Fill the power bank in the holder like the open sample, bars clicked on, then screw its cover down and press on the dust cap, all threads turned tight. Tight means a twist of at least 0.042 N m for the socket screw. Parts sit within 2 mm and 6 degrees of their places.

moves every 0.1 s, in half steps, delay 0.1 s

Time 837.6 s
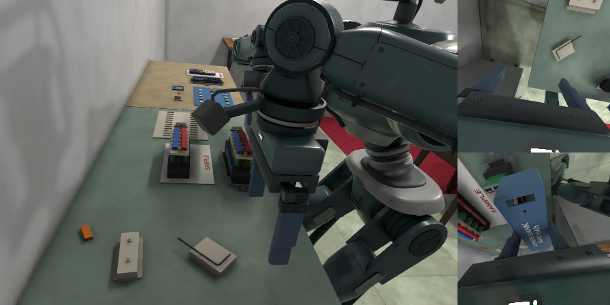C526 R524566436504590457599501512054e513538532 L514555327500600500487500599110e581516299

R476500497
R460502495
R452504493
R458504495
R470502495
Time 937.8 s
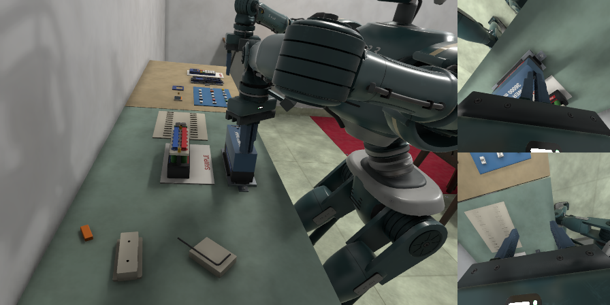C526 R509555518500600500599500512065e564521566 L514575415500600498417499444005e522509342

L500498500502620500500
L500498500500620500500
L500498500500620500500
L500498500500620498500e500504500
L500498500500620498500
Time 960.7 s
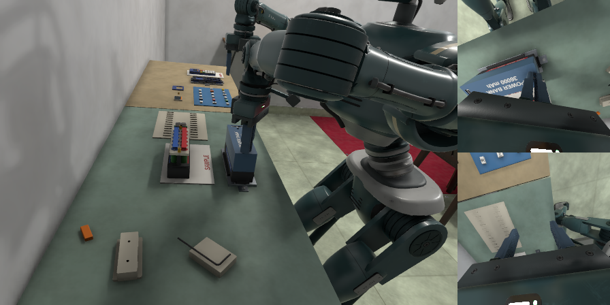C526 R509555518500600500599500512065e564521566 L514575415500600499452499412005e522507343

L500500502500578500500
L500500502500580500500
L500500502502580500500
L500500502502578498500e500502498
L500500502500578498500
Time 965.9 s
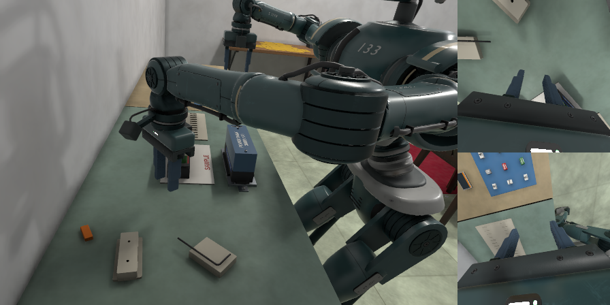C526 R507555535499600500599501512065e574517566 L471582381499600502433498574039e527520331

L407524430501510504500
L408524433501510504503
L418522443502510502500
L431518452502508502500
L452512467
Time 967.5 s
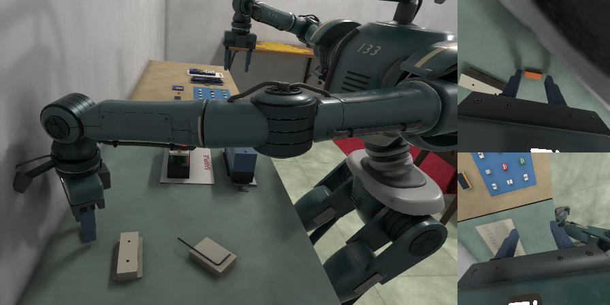C526 R507555535499600500599501512065e574517566 L442595359497600504442495581047e518530351

hold
L500500500
L500500500502500500480
hold
hold
hold
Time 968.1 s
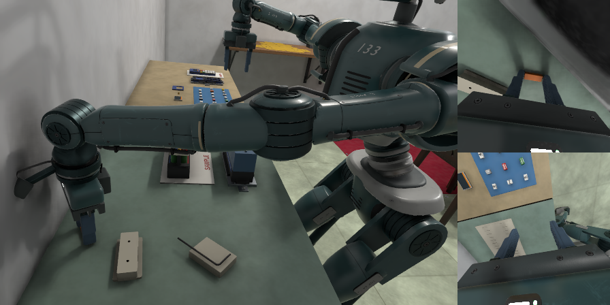C526 R507555535499600500599501512065e574517566 L442596359497600505442494581036e518532351

hold
hold
L502488502
L505474505500498500500
L521470517500492500500
L540476531500488500500
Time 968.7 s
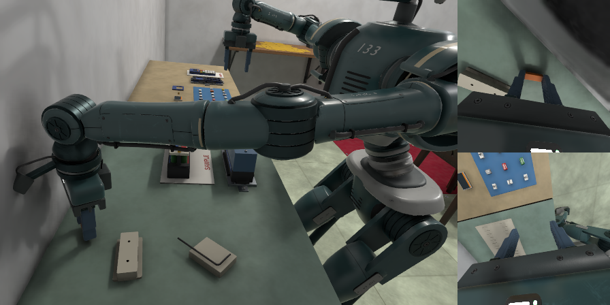C526 R507555535499600500599501512065e574517566 L442593359497600505441494581035e518530350

L561478546500482500500
L577476558500478500500
L589474569500476498500
L594472576500472498500
L596472583500470498500e515474479
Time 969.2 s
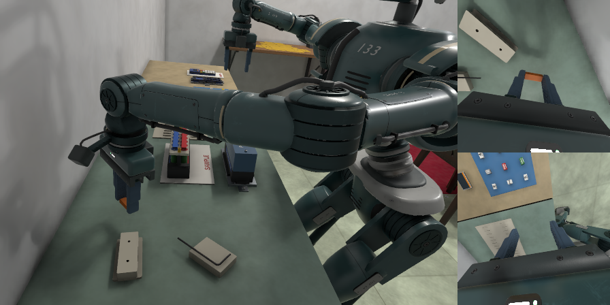C526 R507555535499600499599501512065e574517566 L459587373495600503428494569035e526524333

L594472586500470498500e506474493
L590470592500468498500e496474507
L583468596500466498500
L578468601500466498500
L573466606500466500500
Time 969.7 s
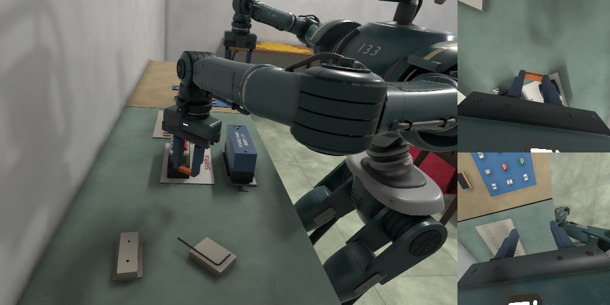C526 R507555535499600500599501512065e574518566 L484579396494600502411494546035e526517333

L566468607500466500500
L559466611502464500500
L551466614502464500500
L544466616500464500500
L536468613500466498500
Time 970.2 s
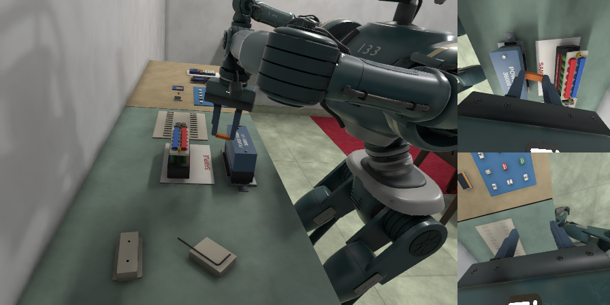C526 R507555535499600500599501512065e574518566 L501570426493600500401493515035e518511353

L532470605502468500500
L523482581502474500500
L516498557500482500500
L507514532500490500500
L502526511
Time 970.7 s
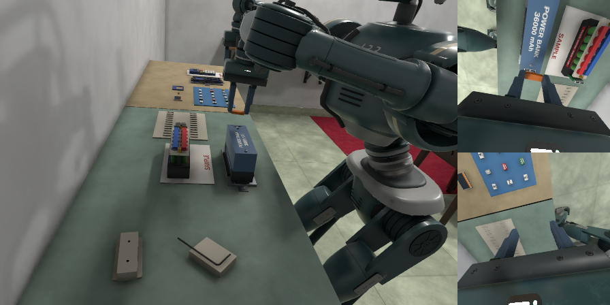C526 R507555535499600500599501512065e574518566 L508564451493600498401493488035e515507378

L500522500502500500500
hold
hold
hold
L500500500
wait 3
L500504500500500498500
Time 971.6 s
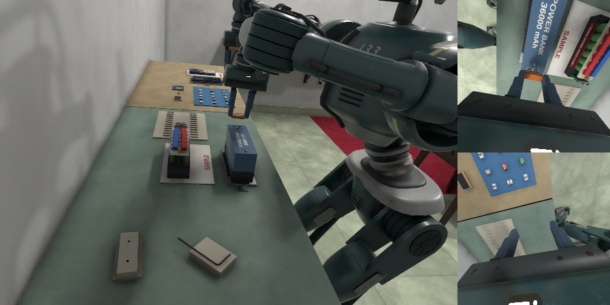C526 R507555535499600500599501512065e574518566 L508568452493600498401493487035e515509379

L500508500
L500510500499500496500
L500510500499500496500
L500510500501500496500
L500510500501500496500
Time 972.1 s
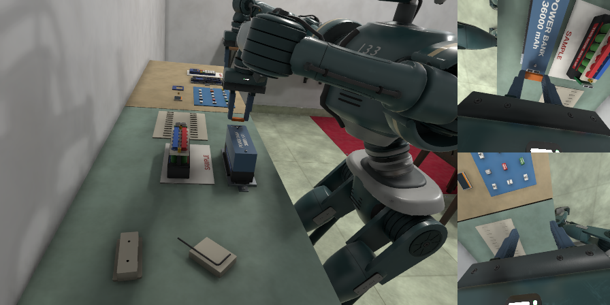C526 R507555535499600500599501512065e574518566 L509570453496600498401496487035e515510379

L500510500501500496500
L500510500501500496500
L500510500
L500512500
L500512500
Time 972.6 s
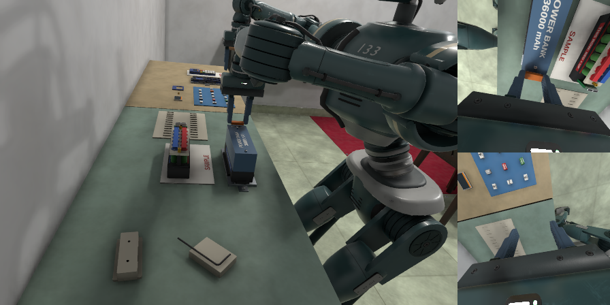C526 R507555535499600500599501512065e574518566 L508573452499600499401499487035e514513379

L500510500
L500510500
L500514500
L500518500
L500520500
L500518500
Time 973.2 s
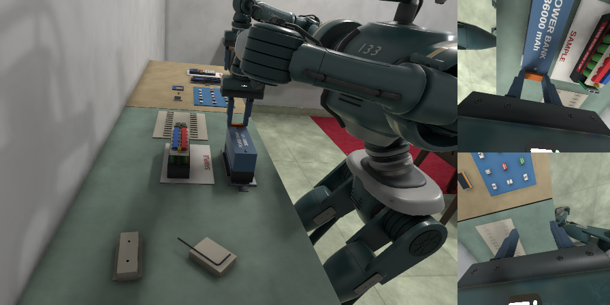C526 R507555535499600500599501512065e574517566 L509574452498600499401498487035e514513379

L500516500
L500512500
L500508500
L500502500
L500500500498500500511
L500498500
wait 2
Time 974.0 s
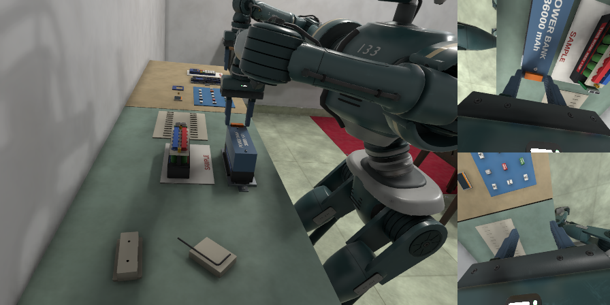C526 R507555535499600500599501512065e574518566 L509574452499600498401498487046e514513379

hold
hold
L500490500e502486500
L500478500500500500508
L500458498
L501440494500500500520
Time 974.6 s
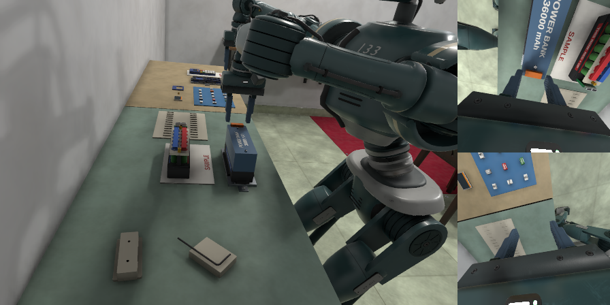C526 R507555535499600500599501512065e574517566 L509571452499600498401498487050e514511379

L502428482
L502424472500500498514
L503432466
L504444464500500500505
L503462470
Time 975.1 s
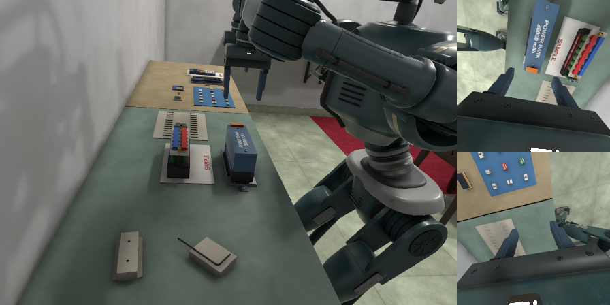C526 R507555535499600499599501512065e574517566 L510552446499600499401499487080e516502374

L502476480
hold
L500498498
hold
hold
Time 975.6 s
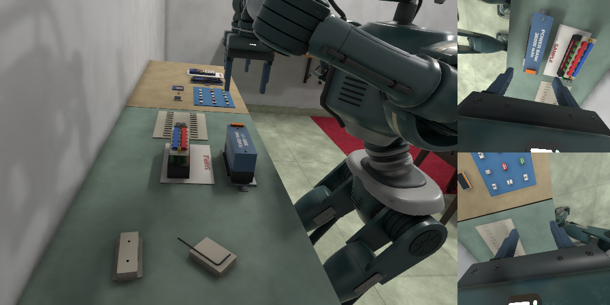C526 R507555535499600500599501512065e574517566 L510547442499600499401499487080e517499369

hold
hold
hold
hold
hold
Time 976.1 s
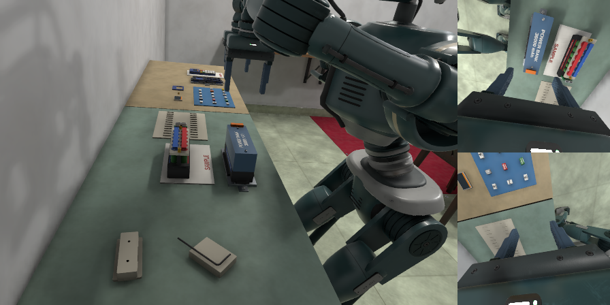C526 R507555535499600500599501512065e574517566 L510547442499600499401499487080e517499369

done
